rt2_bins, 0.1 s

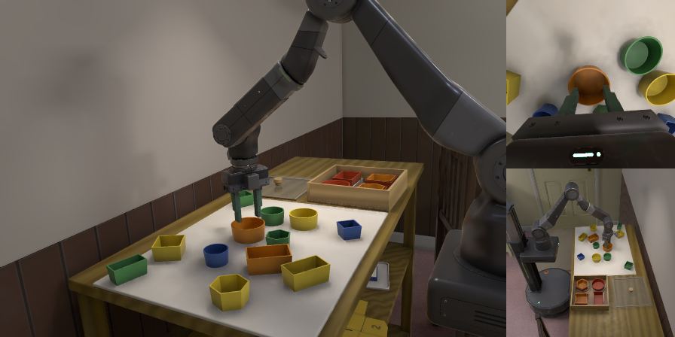R 616 7 890, 0 -1 -100, -48 -88 1, 46. Base. Camera 70 786 1243, 54 -81 -24, -84 -54 -6

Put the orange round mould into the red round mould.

0 128 128 128 128 128 128 148 128 128 128
